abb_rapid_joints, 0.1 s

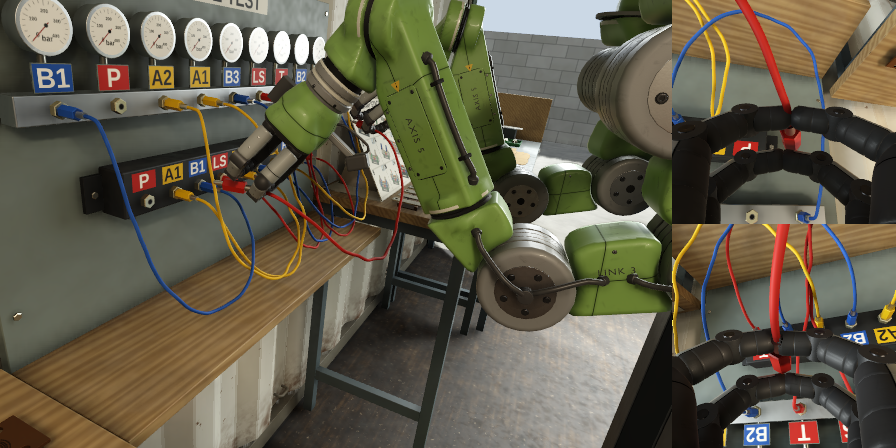R joints -17 -14 76 95 88 162 33, 510 -145 317, 65 -11 -75, 22 97 5, 0, tips 19 -11 131, 18 0 129, -18 5 133, -18 -5 133. L joints 6 -28 86 92 117 146 34, 497 259 284, 59 13 -80, -21 98 0, 0, tips 19 11 130, 18 -3 131, -18 -5 133, -18 5 133. Torso joints 664. Base. Camera 176 708 452, 37 -86 -36, -90 -43 10
T_ROB_R: MoveAbsJ [-16.9,-13.9,75.6,95.4,88.1,161.9,33.1], vmax, fine, tool0;
T_ROB_R: g_MoveTo 0.0;
T_ROB_R: Set_thumb [18.9,-10.8,130.7];
T_ROB_R: Set_index [18.4,0.1,128.9];
T_ROB_R: Set_middle [-18.4,5.4,133.0];
T_ROB_R: Set_ring [-18.4,-4.5,132.6];
T_ROB_L: MoveAbsJ [6.3,-28.5,85.7,91.9,117.3,146.4,34.3], vmax, fine, tool0;
T_ROB_L: g_MoveTo 0.0;
T_ROB_L: Set_thumb [18.5,10.7,130.3];
T_ROB_L: Set_index [18.4,-2.5,130.5];
T_ROB_L: Set_middle [-18.4,-5.2,133.1];
T_ROB_L: Set_ring [-18.4,5.0,132.6];
Set_torso [663.9];
Set_base [0.0,0.0,0.0];

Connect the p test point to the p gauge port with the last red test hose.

T_ROB_R: MoveAbsJ [-23.8,-7.3,73.3,91.7,86.6,161.5,36.4], vmax, fine, tool0;
T_ROB_R: Set_thumb [17.9,1.2,122.6];
T_ROB_R: Set_index [18.4,-14.9,117.9];
T_ROB_R: Set_middle [-18.4,-17.6,116.0];
T_ROB_R: Set_ring [-18.4,18.5,115.6];
T_ROB_L: MoveAbsJ [6.4,-27.3,85.7,91.1,119.0,146.3,32.9], vmax, fine, tool0;
T_ROB_L: g_MoveTo 0.5;
T_ROB_L: Set_thumb [18.5,5.2,127.0];
T_ROB_L: Set_index [18.4,7.3,124.2];
T_ROB_L: Set_middle [-18.4,9.2,123.5];
T_ROB_L: Set_ring [-18.4,-9.2,124.1];
Set_base [0.0,0.1,0.0];
